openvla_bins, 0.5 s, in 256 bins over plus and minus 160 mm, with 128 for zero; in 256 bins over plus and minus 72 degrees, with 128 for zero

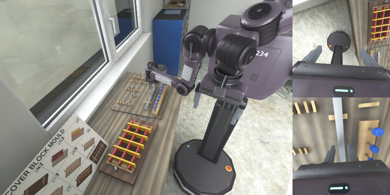R 56 -78 1278, 5 75 66, 96 15 -25, 34. L 220 46 495, 6 74 67, -80 -37 48, 110. Base. Camera 854, -5 -75 -66

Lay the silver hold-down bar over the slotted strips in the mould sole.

129 127 128 128 128 128 78 129 127 128 128 128 128 255 156 138 128
